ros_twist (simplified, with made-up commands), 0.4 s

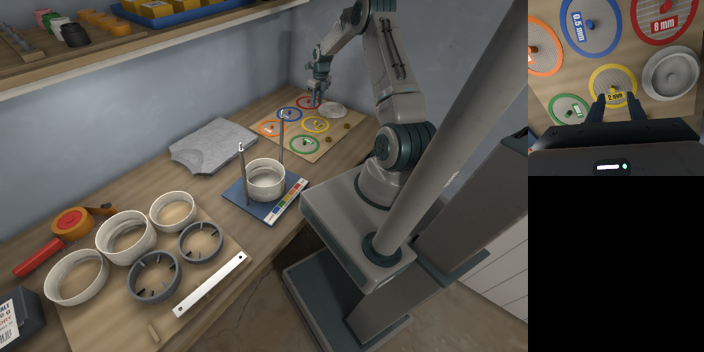R 637 -195 120, -1 1 -100, 18 -98 -1, 38. Base. Camera -195 511 736, 62 -30 -73, -47 -88 -3

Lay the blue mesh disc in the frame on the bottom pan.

twist: {linear: {x: 0.185, y: 0.090, z: -0.079}, angular: {x: -0.01, y: -0.01, z: 0.41}}
gripper: {position: 0.038}
cmd_vel: {linear: {x: 0.000, y: 0.000}, angular: {z: 0.000}}
